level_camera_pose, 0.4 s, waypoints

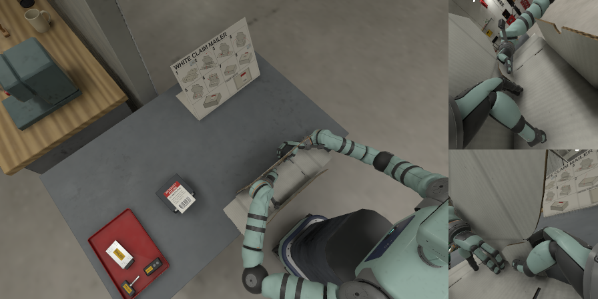R 264 1048 363, -56 32 -77, -83 -13 55, 11, tips 13 26 103, 18 49 104, 4 50 104. L 205 1074 259, 1 100 3, -54 3 -84, 81, tips 13 9 102, 18 -89 104, 4 -90 105. Base. Camera 1887, 0 93 36, 100 0 0
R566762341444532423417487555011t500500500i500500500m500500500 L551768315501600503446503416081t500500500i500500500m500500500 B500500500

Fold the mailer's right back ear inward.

R570762342444531423417488555033t500488501i499514501m500515500 L551772314501600501446501416071t502497501m502509502
